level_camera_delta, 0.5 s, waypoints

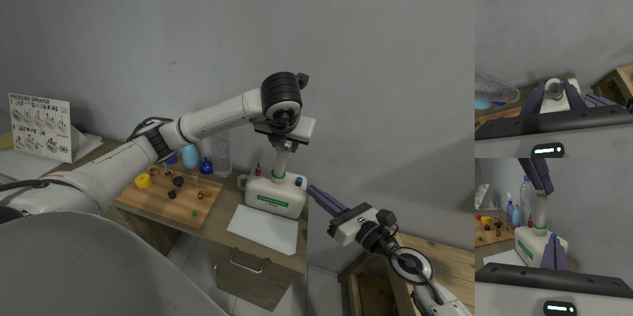R 236 434 358, -42 17 89, 90 0 43, 3. L 144 314 434, 27 79 55, 89 0 -45, 48. Base. Head 36 40. Camera 594, 0 64 77, 100 0 0

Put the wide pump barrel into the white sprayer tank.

R500500500500500500503 L500528500500500500490 B500500500 E499500
